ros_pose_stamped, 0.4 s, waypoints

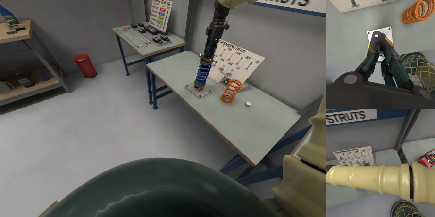R 894 -247 321, 0 0 -100, -99 -16 0, 15. Base. Camera 127 3 662, 63 4 -77, 6 -100 0
pose: {position: {x: 0.8941, y: -0.2465, z: 0.3205}, orientation: {x: -0.761, y: 0.649, z: 0.001, w: 0.000}}
gripper: {position: 0.0154}
base: {forward: 0.0000, left: 0.0000, turn_left: 0.000}

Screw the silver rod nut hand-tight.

pose: {position: {x: 0.8943, y: -0.2459, z: 0.3222}, orientation: {x: -0.531, y: 0.847, z: -0.002, w: -0.003}}
gripper: {position: 0.0003}
